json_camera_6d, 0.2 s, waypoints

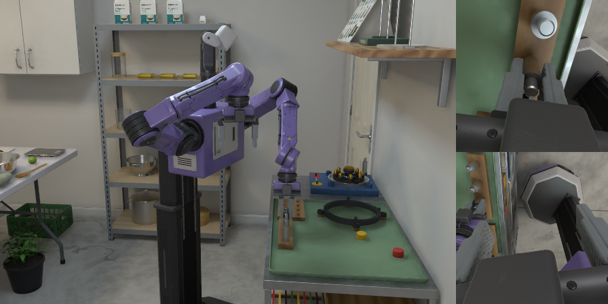R 33 -27 1476, 0 97 25, -99 3 -11, 94. L 207 225 1642, -1 100 8, -99 -2 11, 21. Base. Camera 705, 0 -97 -25
{"right": {"position": [0.033, -0.027, 1.476], "rotation": [0.115, 0.251, -0.961, -0.993, 0.032, -0.110], "gripper": 0.094}, "left": {"position": [0.207, 0.225, 1.642], "rotation": [-0.116, 0.077, -0.990, -0.993, -0.023, 0.115], "gripper": 0.021}, "base": [0.000, 0.000, 0.000]}

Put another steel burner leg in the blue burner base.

{"right": {"position": [0.033, -0.027, 1.476], "rotation": [0.115, 0.251, -0.961, -0.993, 0.031, -0.110], "gripper": 0.094}, "left": {"position": [0.207, 0.222, 1.641], "rotation": [-0.116, 0.076, -0.990, -0.993, -0.023, 0.114], "gripper": 0.000}, "base": [0.000, 0.000, 0.000]}
